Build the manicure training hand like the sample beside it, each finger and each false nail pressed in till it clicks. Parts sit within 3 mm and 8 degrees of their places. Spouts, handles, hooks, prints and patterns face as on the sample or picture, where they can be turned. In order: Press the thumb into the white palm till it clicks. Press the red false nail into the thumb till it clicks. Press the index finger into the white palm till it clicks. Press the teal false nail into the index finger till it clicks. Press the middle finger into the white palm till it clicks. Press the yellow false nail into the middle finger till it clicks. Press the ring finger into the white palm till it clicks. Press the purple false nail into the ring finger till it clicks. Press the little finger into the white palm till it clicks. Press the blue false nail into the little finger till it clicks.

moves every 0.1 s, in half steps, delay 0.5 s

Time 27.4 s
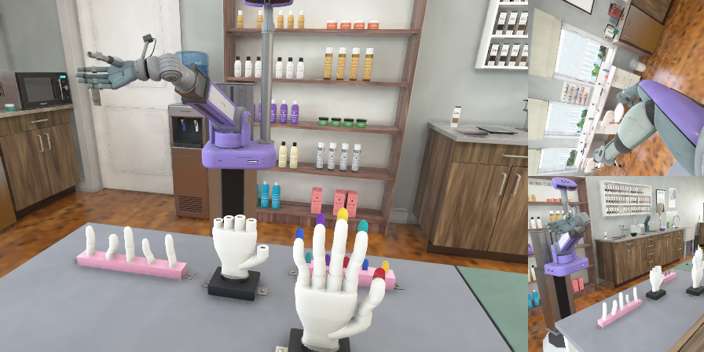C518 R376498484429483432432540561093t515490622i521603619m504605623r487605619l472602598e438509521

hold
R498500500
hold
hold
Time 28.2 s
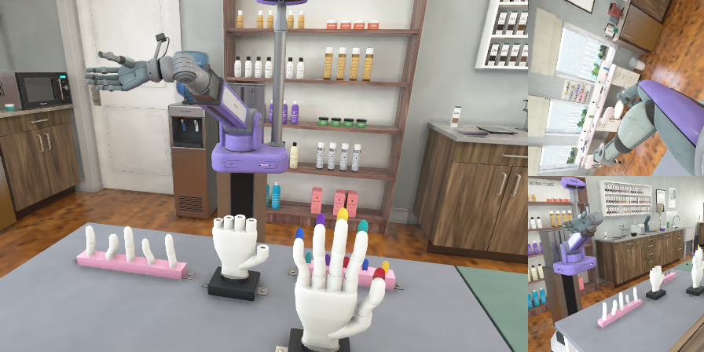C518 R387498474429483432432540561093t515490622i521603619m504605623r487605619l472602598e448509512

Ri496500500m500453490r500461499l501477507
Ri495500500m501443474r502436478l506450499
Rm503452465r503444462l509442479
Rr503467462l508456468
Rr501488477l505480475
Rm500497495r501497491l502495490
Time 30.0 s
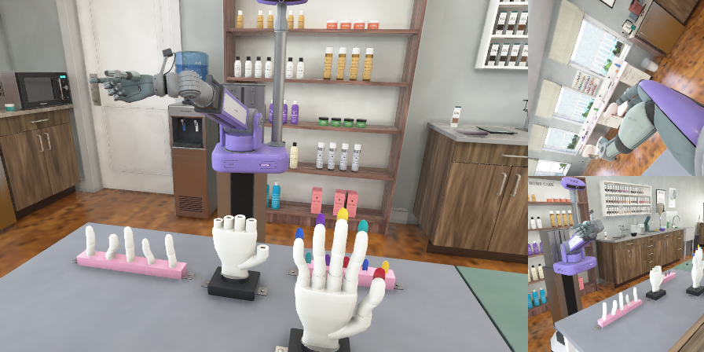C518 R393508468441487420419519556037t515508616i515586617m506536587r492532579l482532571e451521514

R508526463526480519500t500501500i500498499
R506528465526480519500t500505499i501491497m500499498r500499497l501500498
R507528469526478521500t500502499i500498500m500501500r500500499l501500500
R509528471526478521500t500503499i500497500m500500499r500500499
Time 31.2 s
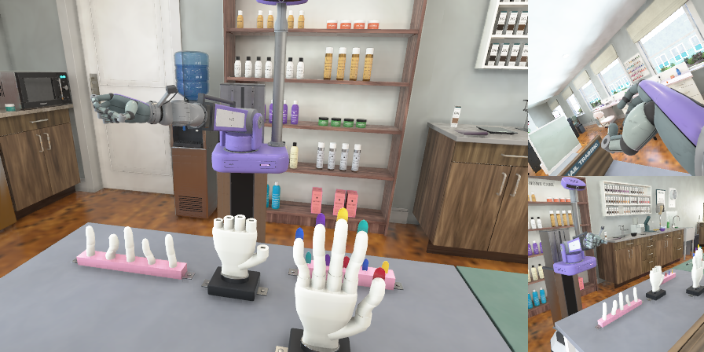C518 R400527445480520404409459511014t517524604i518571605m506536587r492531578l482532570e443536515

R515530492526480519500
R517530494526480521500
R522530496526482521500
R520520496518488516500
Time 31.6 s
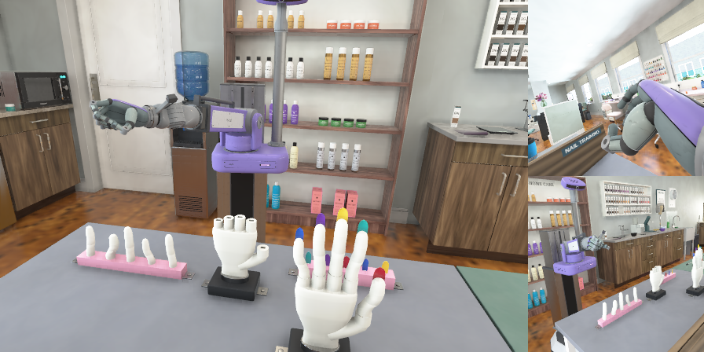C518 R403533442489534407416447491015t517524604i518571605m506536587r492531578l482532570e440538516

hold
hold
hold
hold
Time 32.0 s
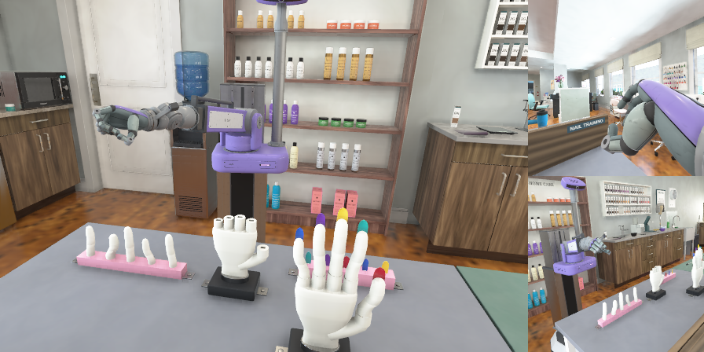C518 R406540441495549413426439470015t517524604i518571605m506536587r492531578l482532570e437538517

hold
hold
hold
R498498502
R498496502
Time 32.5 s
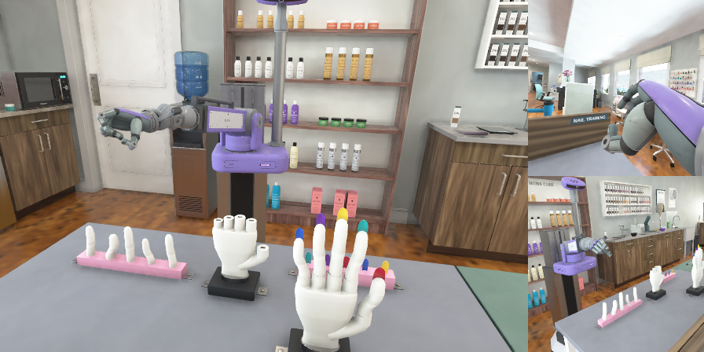C518 R408542441495554416431437464015t517524604i518571605m506536587r492531578l482532570e437538517

R498492502498502504500
R498488500497502508500
R500482498495500511500
R500478498491500513500
R504474498490498515500
R510472495490496519500
R517468492490492521500
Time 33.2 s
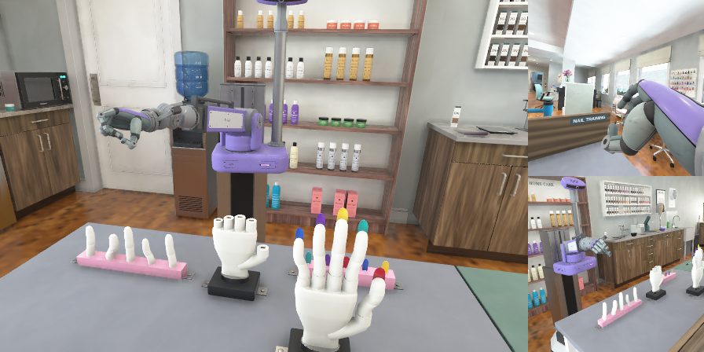C518 R408541441494553416431437465015t517524604i518571605m506536587r492531578l482532570e437538517

R527472491490488523500
R535476490492484523500
R543486488498480522500
R549496487504476522500
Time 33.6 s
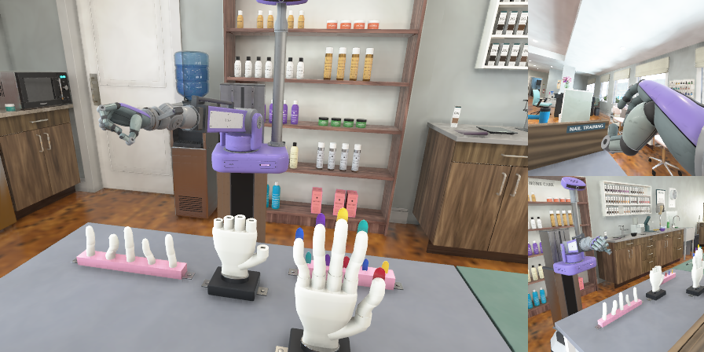C518 R408537440490548413437429468015t517524604i518571605m506536587r492531578l482532570e437538517

R553512486510474521500
R555526488516474520500
R551538491522474518500
R546550493528478515500
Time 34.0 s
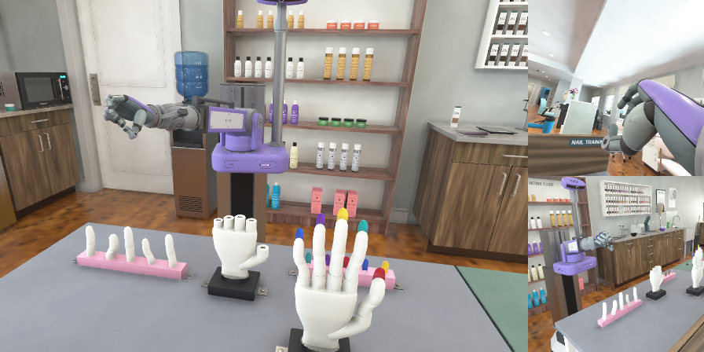C518 R413532438489541410452418468015t517524604i518571605m506536587r492531578l482532570e438539516

R534562498533482513500
R525566505535486510500
R511568511537492510500
R501568514539498510500
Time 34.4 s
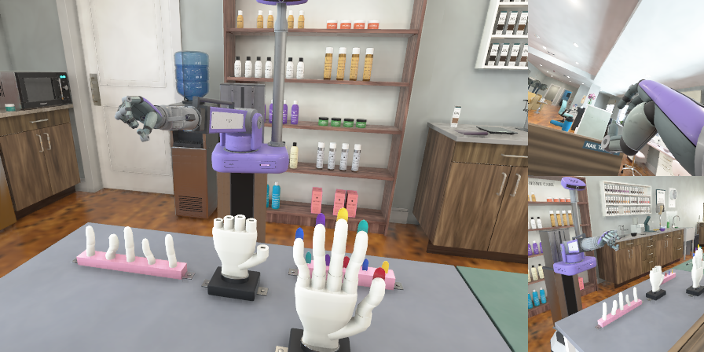C518 R424534435498546411471415457015t517524604i518571605m506536587r492531578l482532570e439539515

R494564517537504508500
R486556520533508507500
R482546520529508507500
R480538518525510505500
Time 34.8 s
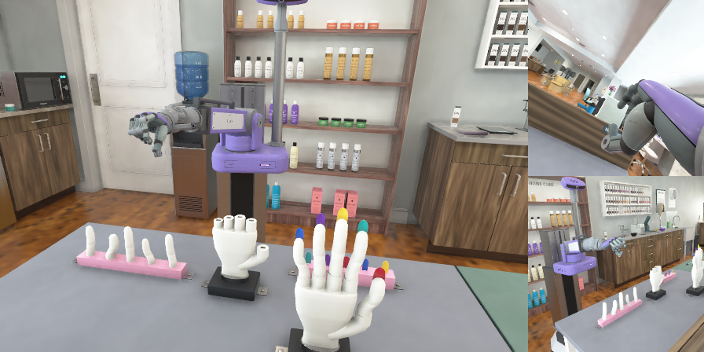C518 R432546435504564423485424437015t517524604i518571605m506536587r492531578l482532570e440539514

R482528516521510506500
R485520514515508505500
R491512509510504503500
hold
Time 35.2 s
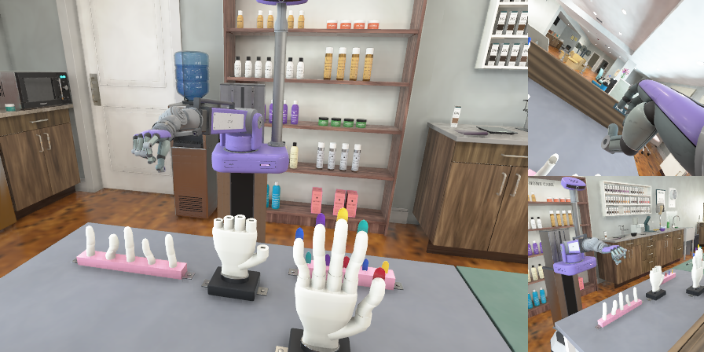C518 R431560438499581441488441420015t517524604i518571605m506536587r492531578l482532570e440540514

R498500502
hold
hold
R498500500
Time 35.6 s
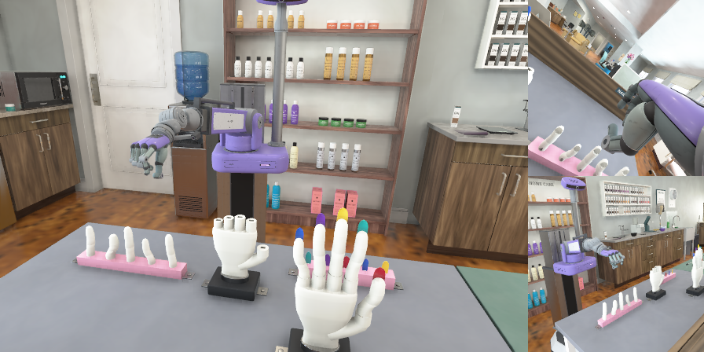C518 R428567442493588453485453413015t517524604i518571605m506536587r492531578l482532570e441539513

R488512497
R471526495504502500500
R451548489508502497500
R434564487512500497500
R424576484514500497500
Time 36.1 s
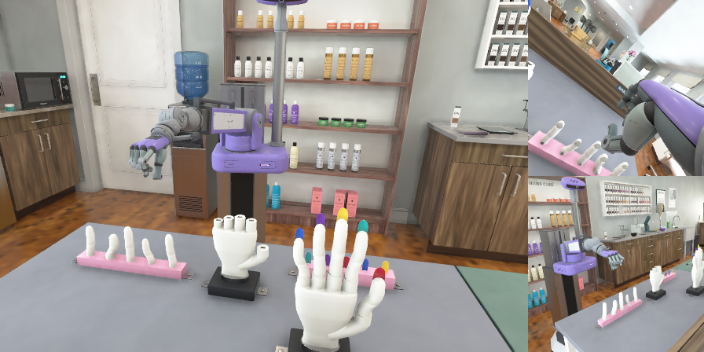C518 R427568442492589455485455412015t517524604i518571605m506536587r492531578l482532570e440539513

R424578484514500499500
R432574485512500499500
R445562490
R463546494504502500500
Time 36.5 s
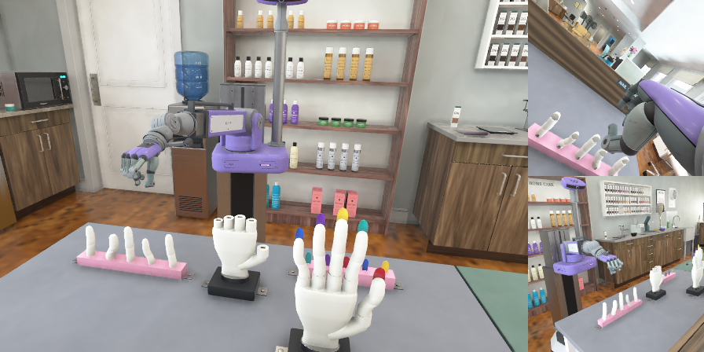C518 R420575441493591459484458411015t517524604i518571605m506536587r492531578l482532570e436543511

R480532498
R492514499
hold
hold
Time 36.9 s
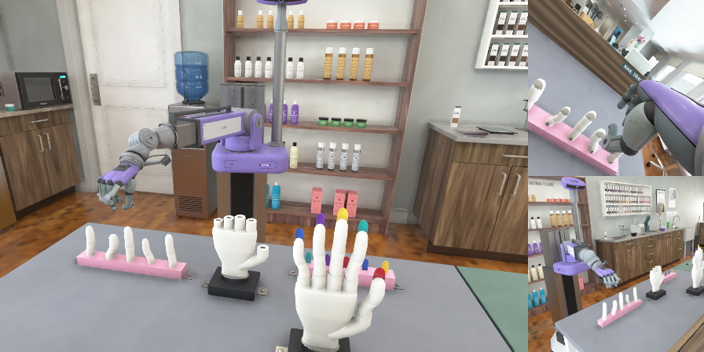C518 R405591438495594467483466407015t517524604i518571605m506536587r492531578l482532570e422552503

hold
hold
R502508496506500499500
R501518490512498499500
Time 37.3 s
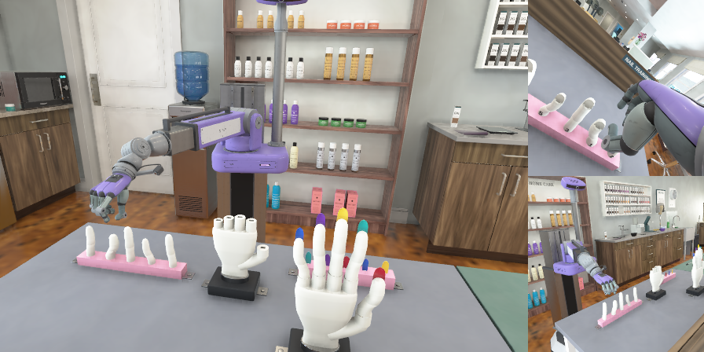C518 R401597437494595468483467407015t517524604i518571605m506536587r492531578l482532570e418558501

R501528486524498496500
R501532486532500495500
R501534490536500494500
R499534494532500495500
R500532498526500495500
R500530500518500498500t500502500i499499500
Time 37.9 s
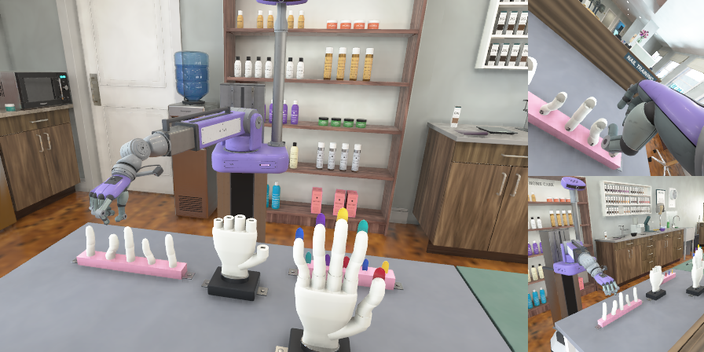C518 R402599436495596472483471406015t517524604i518571605m506536587r492531578l482532570e417558499

R500524502510500499500t500505500i500496500
R500518502
R500510502i501495500
Rt501502500i501495500
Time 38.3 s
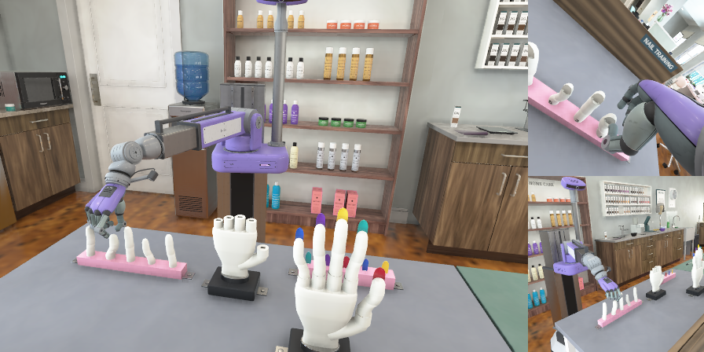C518 R402606434499600493482493402015t517524604i518571605m506536587r492531578l482532570e415557488

Ri500495500
Rt500502500i500495499
Rt500499500i500499500
Rt500501499i501498499m500499499r500500498l501500499
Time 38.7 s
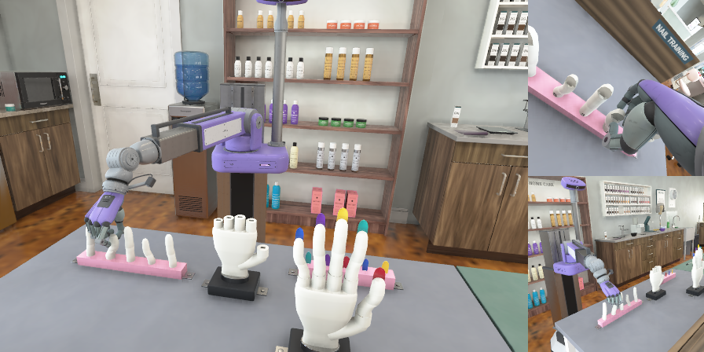C518 R402612435500600502482502402009t517528604i518568605m506536587r492531578l482532570e414560484

Rt500504497i501496497m500498496r500499496l501500497
Rt500506497i501494496l502499496
Rm500498496r500499496l502499496
R500492500t500506498i501493497m500498496r500499496l502499496
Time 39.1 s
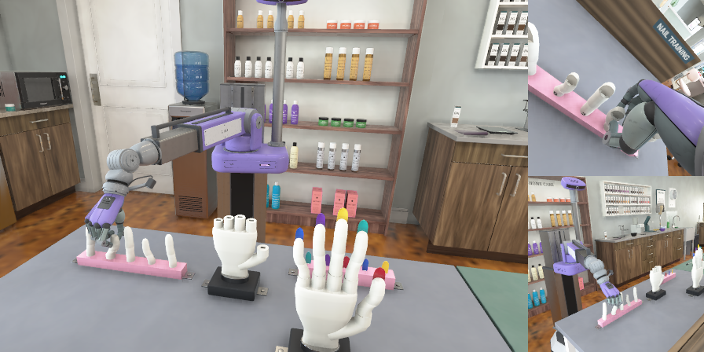C518 R402612435500600502482502402005t518529604i518564605m506536587r492531578l482532570e414560484

R500484500m500498496r500499496l501499496
R500470502m501499496r500499496l501499496
R500454502m501499496r500499496l501499496
R506434499m500499496r500499496
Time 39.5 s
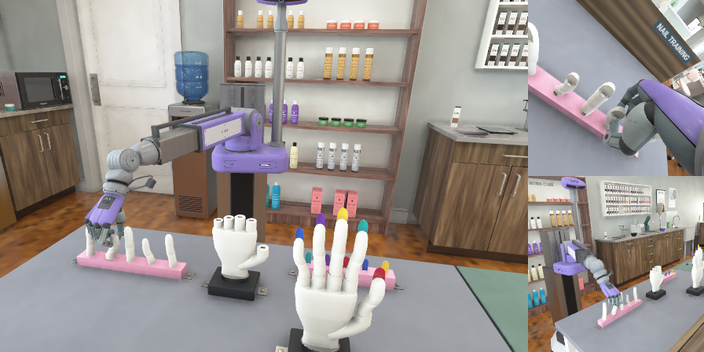C518 R402612435500600502482502402003t518530603i518563604m506535584r492531576l482532568e414560484

R514412497m500499496r500499496l500500498
R524402496m500499496r500499496l500501499
R535398492502502498500
R549402487m500500497r500500496l500501499
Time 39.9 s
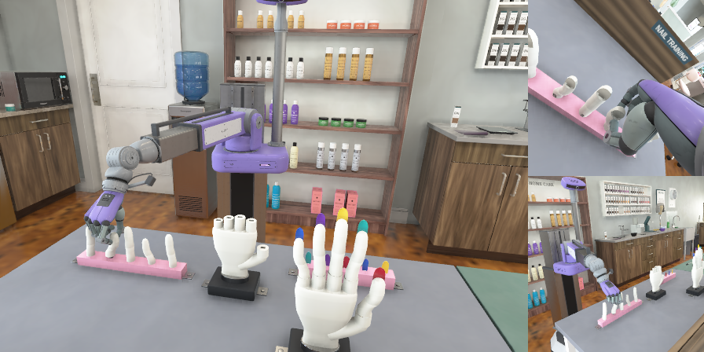C518 R402609434500600502482502402002t518531604i518563605m506533579r492530571l484530562e414558484

R556406482
R566414481
R572420480m500501498r499501498
R580428478500502498500
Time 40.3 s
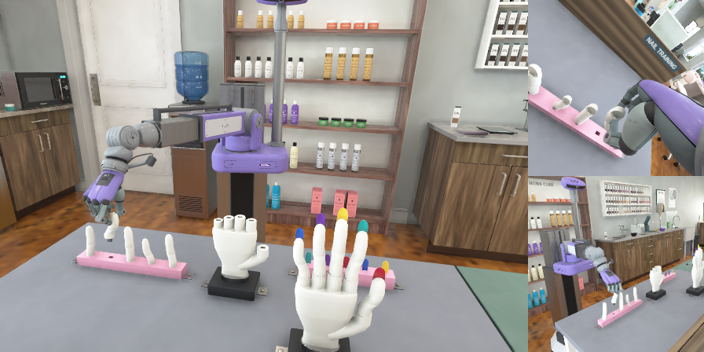C518 R404593434500600502482502402001t518531604i518563605m507532574r492528568l484530559e417544483

R584434475
R590442473
R592448472
R596456472500500498500
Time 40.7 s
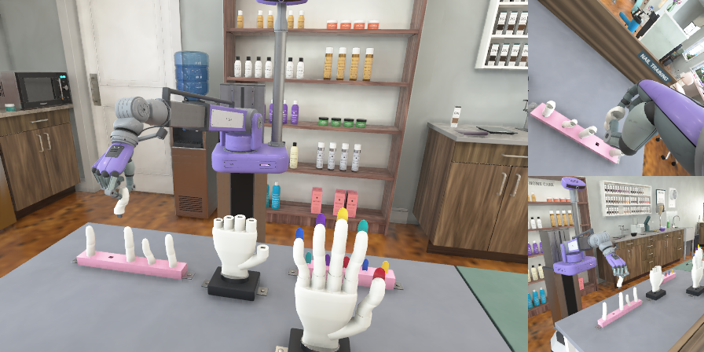C518 R417573430501600503481503402001t518531604i518563605m507532571r492528565l483531557e429525479

R598464472
R598474472502502498500
R598484472
R590498473
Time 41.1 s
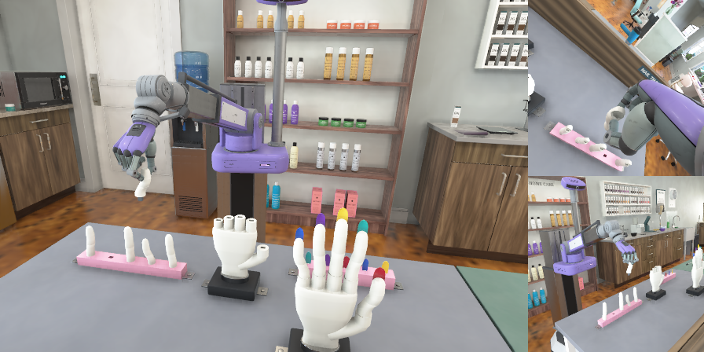C518 R435560424501600503480503402001t518531604i518563605m507533570r492529565l483531557e444515474

R570516479
R549526487
R524526496
R508518499
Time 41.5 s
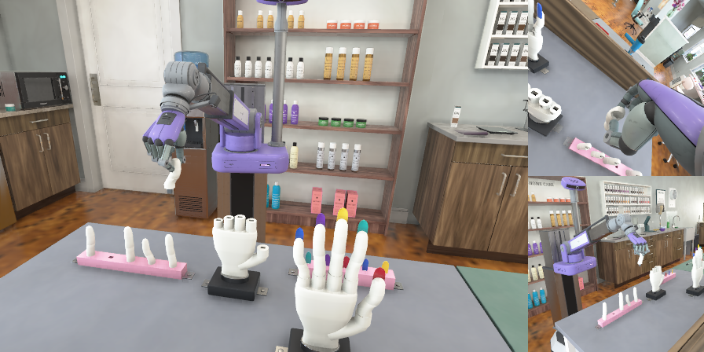C518 R455554418502600504479504402001t518531604i518563605m507533570r492529565l483531557e461510467

hold
R500500502
hold
hold
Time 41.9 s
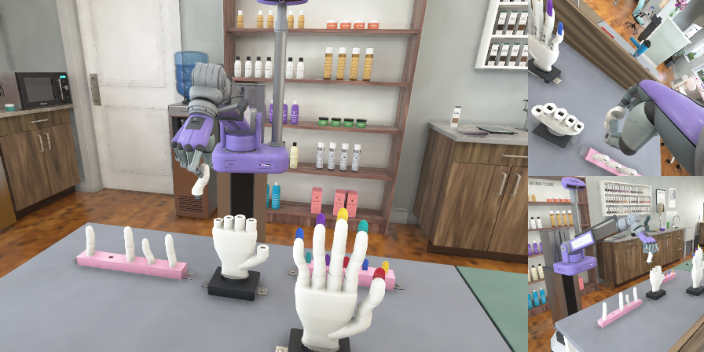C518 R468556414502600504479504402001t518531604i518563605m507533570r492529565l483531557e470512464

hold
hold
R496496502
hold
hold
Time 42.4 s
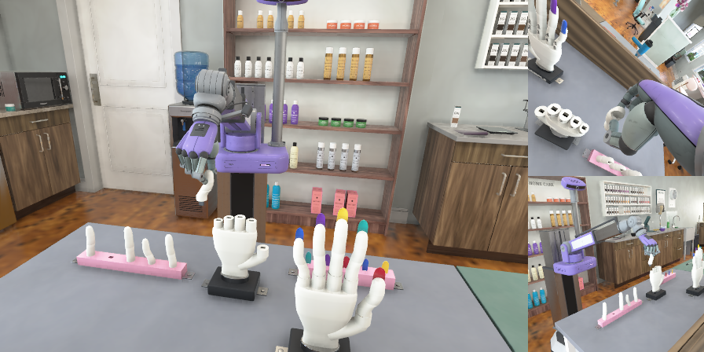C518 R469559414502600504479504402001t518531604i518563605m507533570r492529565l483531557e471514464

hold
R510488501
R524476502
R546464499
R564456497500498498500
R582456496
R588466495500498498500
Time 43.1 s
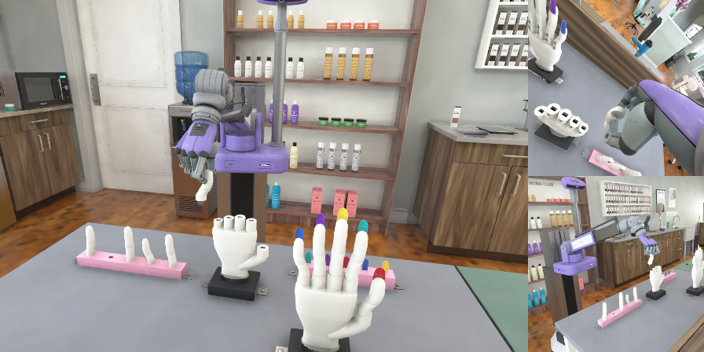C518 R469559414502600504479504402001t518531604i518563605m507533570r492529565l483531557e470514464

R584488495498498496500
R574510496
R562538498500498498500
R550562497500498498500
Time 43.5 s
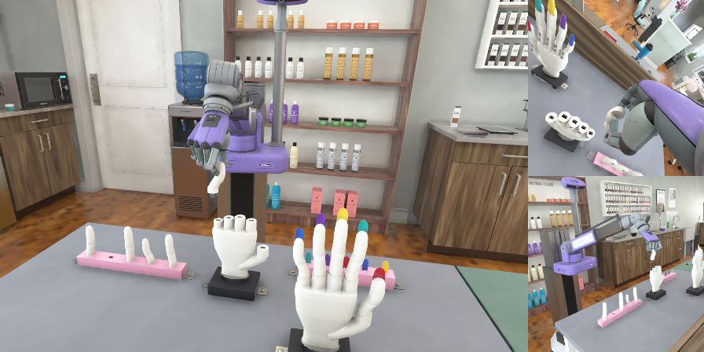C518 R478553413503600504480504402001t518531604i518563605m507533570r492529565l483531557e478509464

R536580498500498496500
R524586500
R512580501500498498500
R504566502
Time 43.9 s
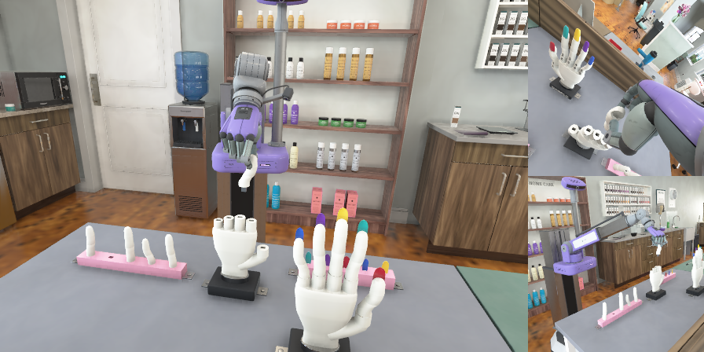C518 R496551412504600503481504402001t518531604i518563605m507533570r492529565l483531557e494509462

R500546502t500506496i501493498r500500498l501500500
R500530502
R498512502
hold
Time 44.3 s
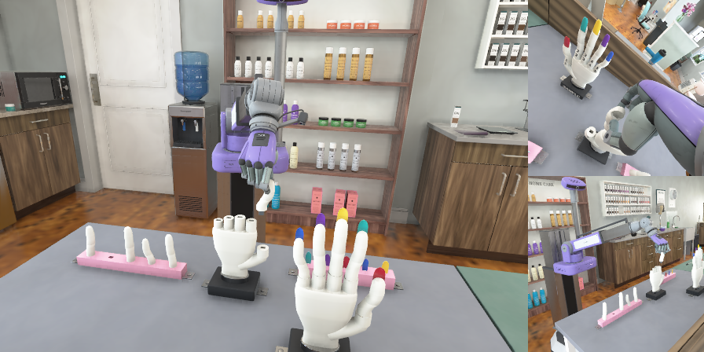C518 R503565411506600503482504402001t518531604i518563605m507533570r492529565l483531557e498520462

hold
hold
R498508502498500500500
R498520502494500501500
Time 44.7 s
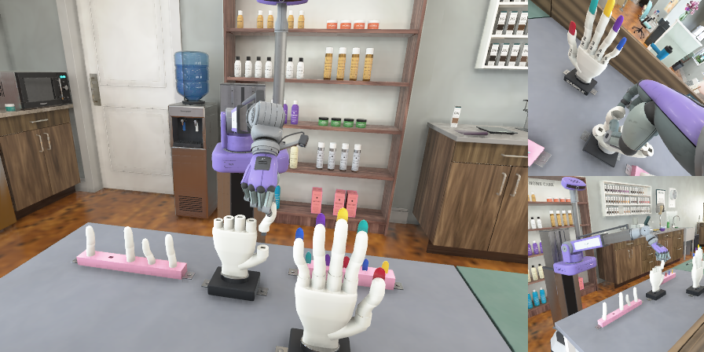C518 R504576411506600503483504402001t518531604i518563605m507533570r492529564l483531557e498529462

R498526502494500501500
R496524502494500501500
R496518502
R498514502
R498510502
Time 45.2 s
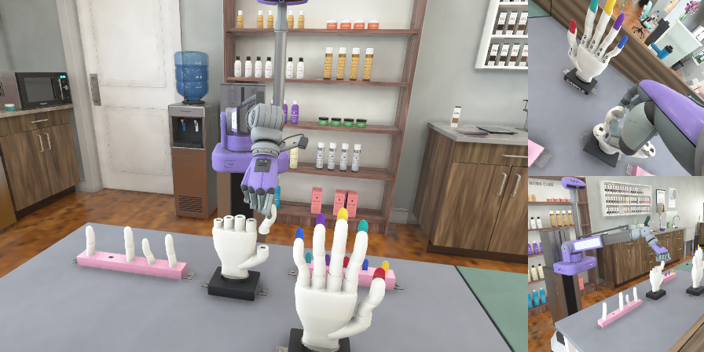C518 R504578411506600503483504402001t518532604i518564606m507533570r492529564l483531556e498530462

R498506502
R498502502
hold
hold
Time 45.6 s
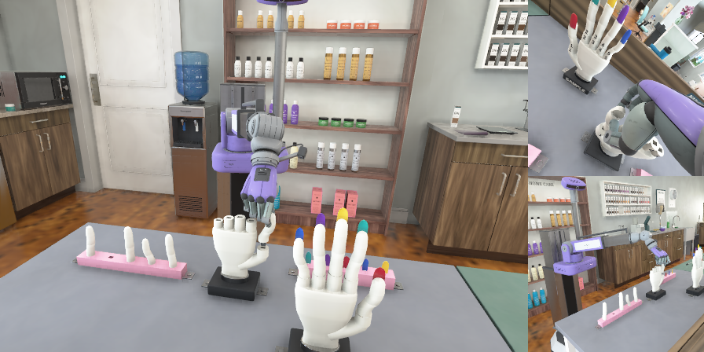C518 R504583411505600499483500402001t518532604i518564606m507533570r492529564l483531556e498536464

R498506502498504500500t500506496i502491495
R498514500498508500500t500510494i503488493m500500501
R498514500500508500500
R498510500t500511494i502487493
